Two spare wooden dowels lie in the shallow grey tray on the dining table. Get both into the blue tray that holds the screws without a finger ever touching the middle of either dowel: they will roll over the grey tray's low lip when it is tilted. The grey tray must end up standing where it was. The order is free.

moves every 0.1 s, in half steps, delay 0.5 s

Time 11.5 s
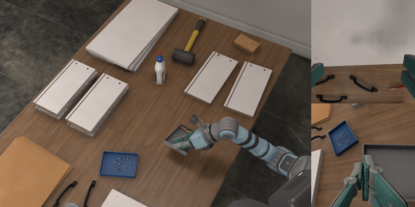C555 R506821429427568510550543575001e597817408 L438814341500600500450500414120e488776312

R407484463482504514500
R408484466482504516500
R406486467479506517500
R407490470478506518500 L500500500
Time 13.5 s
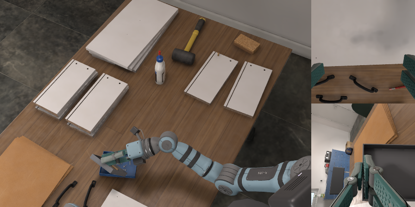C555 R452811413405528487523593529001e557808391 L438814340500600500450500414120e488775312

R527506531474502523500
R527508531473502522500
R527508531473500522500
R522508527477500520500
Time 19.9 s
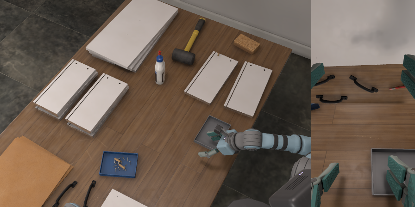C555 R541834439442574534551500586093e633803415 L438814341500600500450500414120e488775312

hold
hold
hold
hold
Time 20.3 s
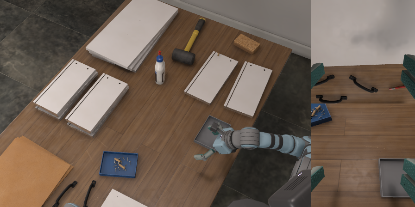C555 R538827435443575534551500586120e627806415 L438814341500600500450500414120e488775312

hold
hold
hold
hold
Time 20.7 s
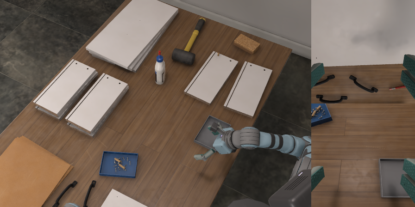C555 R538827435442575534550500586120e627806416 L438814341500600500450500414120e488775312

hold
hold
hold
hold
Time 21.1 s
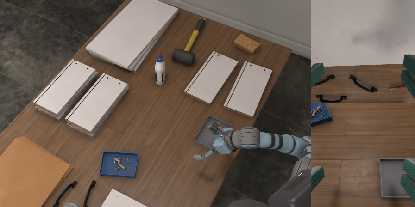C555 R538827435442575534550500586120e627806416 L438814341500600500450500414120e488775312

done
